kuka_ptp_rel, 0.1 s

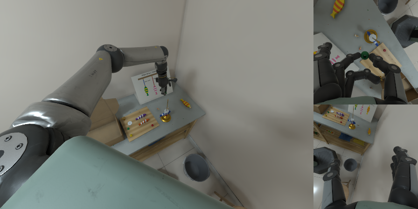R joints 64 117 -62 114 -45 44 126, 413 -466 549, 50 57 -65, 87 -35 35, 126, tips 0 -75 145, 23 74 147, 0 74 147, -23 74 147. L joints 92 22 -111 56 -67 19 133, 681 193 308, 3 -16 -99, -99 -11 -2, 18, tips 0 16 144, 23 -84 142, 0 -19 146, -23 22 98. Torso joints 928. Base. Head 23 52. Camera 124 28 888, 57 24 -79, 39 -92 0

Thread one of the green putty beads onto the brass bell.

L: PTP_REL {A1 -0.04, A2 0.33, A3 0.44, A4 1.22, A5 -0.02, A6 -0.69, A7 0.75}
L: GRIP(14.2)
